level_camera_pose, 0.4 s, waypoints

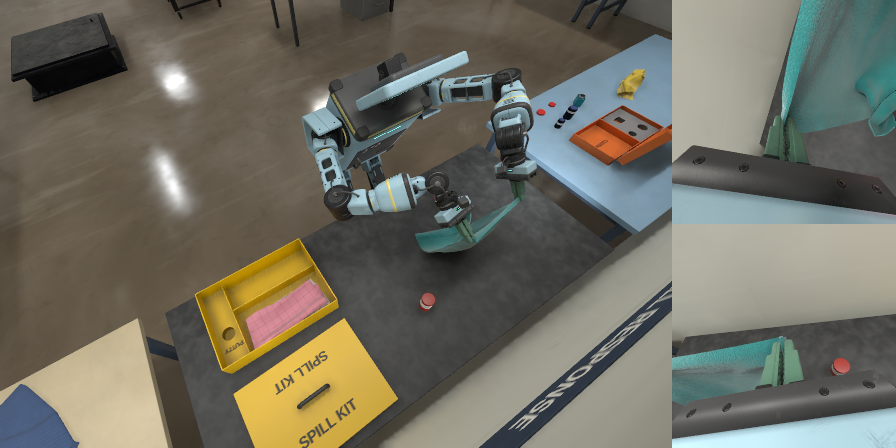R 372 842 463, 52 58 -63, -77 1 -63, 4. L 569 838 612, 33 78 -53, -48 62 62, 4. Base. Camera 1973, -5 85 53, 100 6 0
R593711366552558437423501437004 L642709403533578447452562562004 B500500500

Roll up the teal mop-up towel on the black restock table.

R593686363554546430421500439005 L642684398539565435463576554005
